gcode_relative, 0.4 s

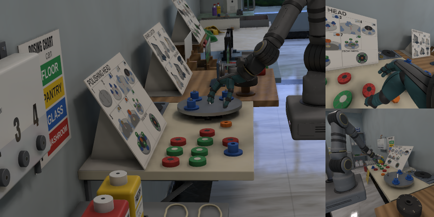R 408 209 114, 39 36 -85, 68 -74 0, 65, tips 12 1 104, 18 78 105, 3 78 105. Base. Camera 309 1897 581, 16 -95 -27, -99 -15 -6

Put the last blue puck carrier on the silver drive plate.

G91 G1 X-40.8 Y77.0 Z-17.0 A0.5 B-0.2 C10.1 S64.7
